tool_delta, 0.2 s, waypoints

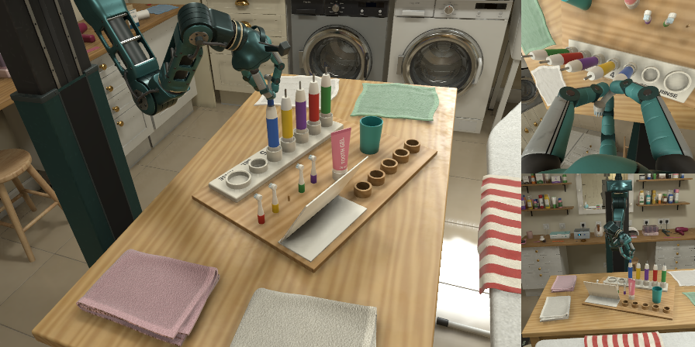R -9 417 925, 33 91 23, -83 40 -39, 6, tips 0 -7 151, 10 6 152, -12 7 151. Base. Camera 635, -5 58 82, 100 8 0

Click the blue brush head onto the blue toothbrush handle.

R500500500499498499505t500517489i475485482m525486483 B500500500
